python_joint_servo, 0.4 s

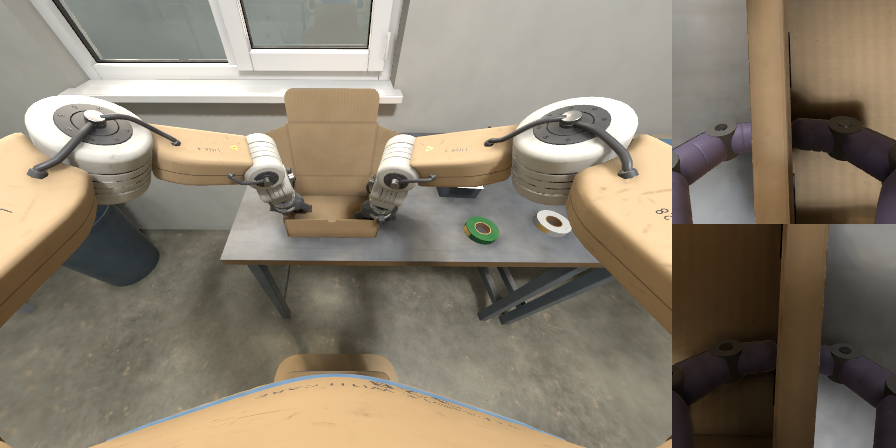R joints 94 1 -121 70 -55 -9 -109, 528 -112 5, 37 -1 -93, 0 -100 1, 4, tips 0 -10 130, 0 11 131. L joints 95 3 -125 68 -50 -11 -111, 560 132 9, 44 1 -90, -1 -100 -2, 5, tips 0 11 128, 0 -11 129. Torso joints 435. Base. Head 0 52. Camera 104 0 536, 61 0 -79, 0 -100 0
right.servo_j([1.644, 0.021, -2.113, 1.226, -0.956, -0.164, -1.895])
right.gripper.move(0.004)
right.move_thumb(0.000, -0.010, 0.130)
right.move_index(0.000, 0.011, 0.131)
left.servo_j([1.654, 0.045, -2.176, 1.191, -0.864, -0.188, -1.945])
left.gripper.move(0.005)
left.move_thumb(0.000, 0.011, 0.128)
left.move_index(0.000, -0.011, 0.129)
torso.move(0.435)
base.move(0.000, 0.000, 0.000)
head.move(-0.001, 0.907)

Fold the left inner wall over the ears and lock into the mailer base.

right.servo_j([1.633, 0.020, -2.120, 1.215, -0.937, -0.173, -1.905])
right.gripper.move(0.011)
right.move_thumb(0.000, -0.014, 0.130)
right.move_index(0.000, 0.015, 0.131)
left.servo_j([1.637, 0.036, -2.185, 1.162, -0.849, -0.184, -1.957])
left.gripper.move(0.013)
left.move_thumb(0.000, 0.016, 0.128)
left.move_index(0.000, -0.016, 0.129)
head.move(-0.001, 0.904)
